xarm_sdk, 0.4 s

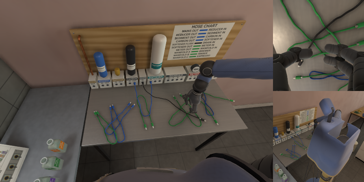R 552 -486 86, 0 -7 -100, 99 -14 1, 25, tips 0 -25 159, 15 23 160, -15 23 160. Base. Head -9 51. Camera 131 -22 885, 62 -9 -78, -16 -99 -1
arm.set_servo_cartesian([551.9, -485.7, 85.7, 179.3, 4.2, 81.7])
arm.set_gripper_position(139)
arm.move_thumb(0.0, -24.6, 158.9)
arm.move_index(15.2, 22.6, 160.2)
arm.move_middle(-15.2, 22.9, 160.2)
base.move(0.0, 0.0, 0.0)
head.move(-9.0, 51.0)

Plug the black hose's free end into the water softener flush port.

arm.set_servo_cartesian([487.5, -563.6, 63.5, 179.9, 3.2, 60.2])
arm.set_gripper_position(140)
arm.move_thumb(0.0, -24.5, 158.9)
arm.move_index(15.2, 22.7, 160.1)
arm.move_middle(-15.2, 22.8, 160.3)
base.move(0.1, 0.1, 0.1)
head.move(-8.9, 51.1)
